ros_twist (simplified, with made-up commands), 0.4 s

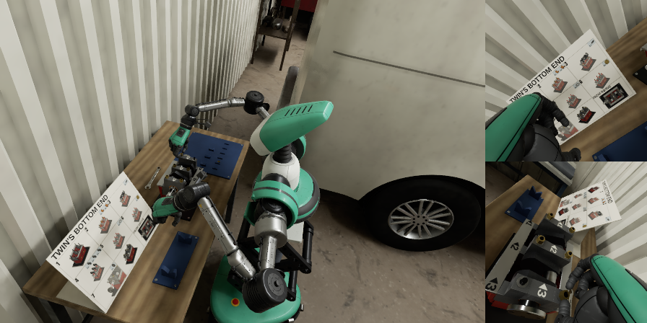R 517 -119 183, 1 -2 -100, 22 97 -1, 7, tips 17 31 106, 18 63 108, 6 43 74, -10 40 66, -22 40 59. L 380 339 282, 0 1 -100, -100 1 0, 22, tips 15 -21 124, 15 -72 125, 6 -43 74, -10 -40 66, -21 -39 60. Base. Camera 96 935 1112, 9 -77 -63, -96 -23 14

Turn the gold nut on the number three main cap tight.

right_twist: {linear: {x: -0.004, y: 0.004, z: -0.005}, angular: {x: -0.01, y: 0.01, z: 2.18}}
right_gripper: {position: 0.008}
right_thumb: {thumb_x: 0.000, thumb_y: 0.000, thumb_z: 0.000}
right_index: {index_x: 0.000, index_y: 0.000, index_z: 0.000}
right_middle: {middle_x: 0.000, middle_y: 0.000, middle_z: 0.000}
right_ring: {ring_x: 0.000, ring_y: 0.000, ring_z: 0.000}
right_little: {little_x: 0.002, little_y: -0.003, little_z: 0.002}
left_twist: {linear: {x: 0.000, y: 0.000, z: 0.000}, angular: {x: 0.00, y: 0.00, z: 0.00}}
left_gripper: {position: 0.022}
left_thumb: {thumb_x: 0.000, thumb_y: 0.000, thumb_z: 0.000}
left_index: {index_x: 0.000, index_y: 0.000, index_z: 0.000}
left_middle: {middle_x: 0.000, middle_y: 0.000, middle_z: 0.000}
left_ring: {ring_x: 0.000, ring_y: 0.000, ring_z: 0.000}
left_little: {little_x: 0.000, little_y: 0.000, little_z: 0.000}
cmd_vel: {linear: {x: 0.000, y: 0.000}, angular: {z: 0.000}}
